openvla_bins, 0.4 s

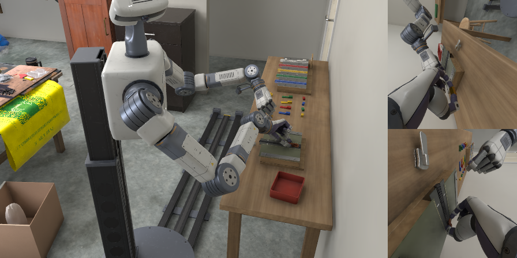R 390 55 1538, 74 65 15, 29 -51 81, 10, tips 15 29 124, 15 64 125, 6 44 74, -10 40 66, -21 39 59. L 357 -54 1688, 65 72 23, 29 -51 81, 8, tips 18 -31 107, 19 -63 109, 7 -45 63, -10 -43 56, -22 -42 50. Base. Camera 925, -1 -84 -54

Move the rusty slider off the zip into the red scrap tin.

128 128 128 128 128 128 30 128 127 129 128 128 128 128 128 128 128 128 128 128 128 128 129 124 133 126 132 121 0 128 128 128 128 128 128 128 128 128 128 128 128 128 128 128 128 128 128
